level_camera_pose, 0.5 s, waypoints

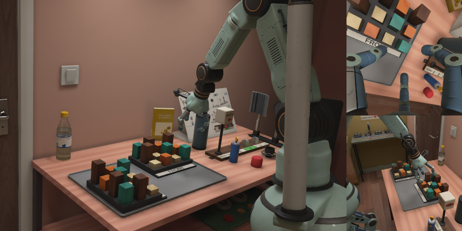R 112 460 1473, -18 92 35, 74 -11 67, 70, tips 0 -43 146, 38 21 147, -37 22 147. Base. Camera 646, 3 28 96, 99 -11 0
R528615618482592535574489567070t500500500i500500500m500500500 B500500500

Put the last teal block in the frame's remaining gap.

R542607612471577557576482563070
